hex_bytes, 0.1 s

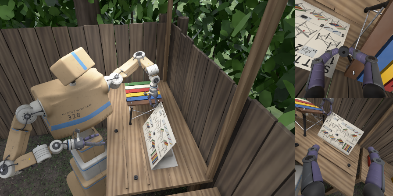R -280 859 731, 88 22 43, 48 -39 -79, 126, tips 0 -74 146, 0 74 147. L 49 916 1137, -4 100 -7, -59 3 81, 24, tips 0 20 146, 0 -20 146. Base. Camera 1151, 1 60 80, 100 -1 0

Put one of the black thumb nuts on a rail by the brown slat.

80080080080080080000080080080080080080074F82F77F7EE7E07EBEDE800800800800800800800800800
